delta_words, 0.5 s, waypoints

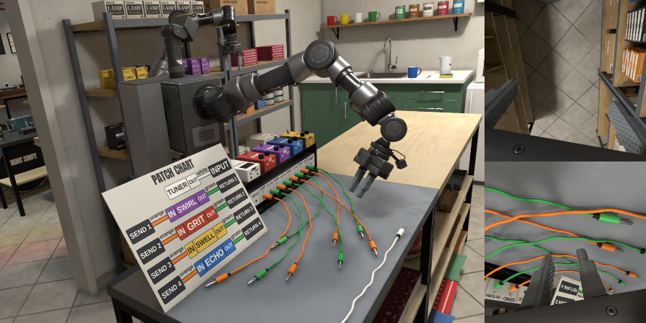R 301 477 1076, -54 84 -8, 33 12 -93, 28. L -61 171 2073, 0 100 0, -61 0 80, 110. Base. Camera 576, -3 31 95, 100 9 0

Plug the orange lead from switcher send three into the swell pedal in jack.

R right 8 down 18 near 88 tipnear 1 ccw 35 tipright 6 L right 0 B500500500
